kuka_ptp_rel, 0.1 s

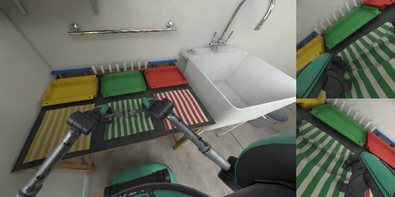R joints 8 24 -29 129 1 -81 41, 427 -95 14, 1 10 -99, 100 -1 1, 35, tips 16 24 123, 23 74 125, 6 75 124, -9 40 64, -21 39 57. L joints 14 30 -34 128 5 -80 47, 432 98 13, 1 -9 -100, -100 1 -1, 25, tips 17 -32 121, 23 -72 124, 6 -72 123, -10 -40 63, -21 -40 57. Torso joints 200. Base. Head -14 42. Camera 155 -20 500, 59 -18 -79, -24 -97 4

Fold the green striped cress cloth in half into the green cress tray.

R: PTP_REL {A1 -0.09, A2 0.04, A3 -0.01, A4 0.12, A5 -0.06, A6 0.00, A7 0.03}
R: GRIP(21.7)
R: SET_thumb({thumb_x -0.8, thumb_y -2.0, thumb_z 1.4})
R: SET_index({index_x 0.2, index_y -2.2, index_z -0.3})
R: SET_middle({middle_x 0.1, middle_y -1.9, middle_z 0.7})
L: PTP_REL {A1 -0.08, A2 0.05, A3 -0.01, A4 0.13, A5 -0.06, A6 -0.01, A7 0.04}
L: GRIP(17.4)
L: SET_thumb({thumb_x -0.3, thumb_y 3.2, thumb_z 1.5})
L: SET_index({index_x 0.3, index_y 0.9, index_z 1.1})
L: SET_middle({middle_x 0.8, middle_y 1.0, middle_z 1.3})
L: SET_little({little_x 0.3, little_y -0.5, little_z -1.6})
